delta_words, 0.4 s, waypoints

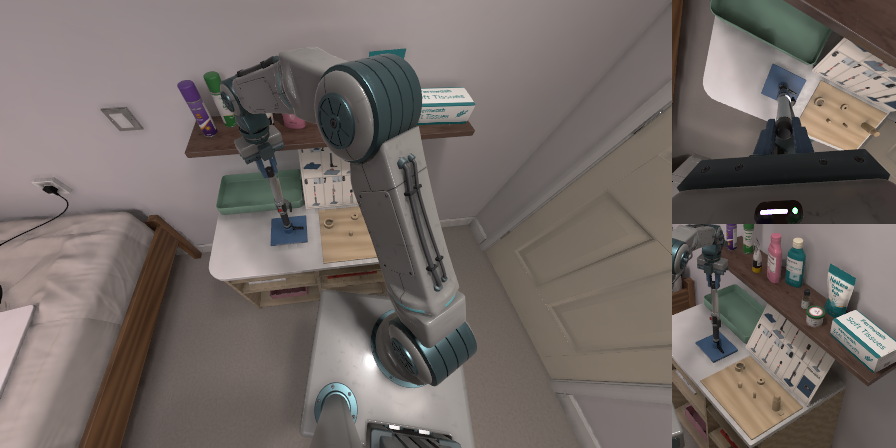R -197 484 494, 0 100 1, 80 -1 60, 23. Camera 1534, 0 84 54, 100 0 0

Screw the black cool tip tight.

R down 2 cw 25 close 22
